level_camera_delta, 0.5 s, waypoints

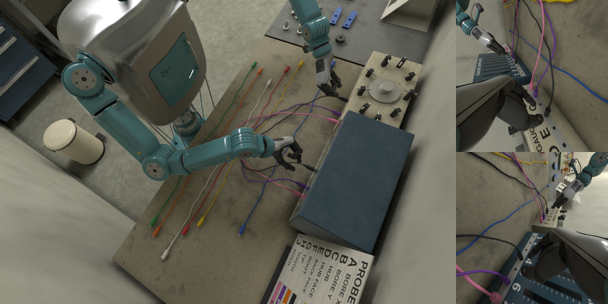R 124 724 246, 51 70 -50, 63 9 77, 10, tips 15 29 124, 15 65 126, 6 43 74. L 306 735 529, 71 66 -24, 40 -10 91, 11, tips 15 -28 124, 15 -65 125, 6 -43 74. Base. Camera 821, -12 92 38, 99 13 0

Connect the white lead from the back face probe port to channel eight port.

R320483418501561494499t500500500i500500500m500500500 L405488546492437502501t500500500i500500500m500500500 B500500500
